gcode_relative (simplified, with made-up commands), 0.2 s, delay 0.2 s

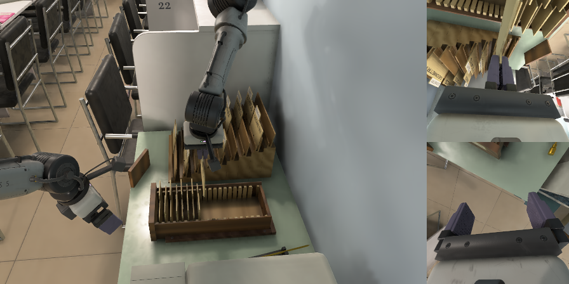R 276 10 197, 2 39 -92, 100 -5 0, 94. L 293 304 218, -25 19 -95, -63 -78 1, 3. Base. Camera 800 -163 780, -56 56 -61, 70 71 1

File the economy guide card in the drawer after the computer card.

T2 G91 G1 X1.2 Y-1.4 Z-11.8 A0.0 B0.0 C0.0 S0.0
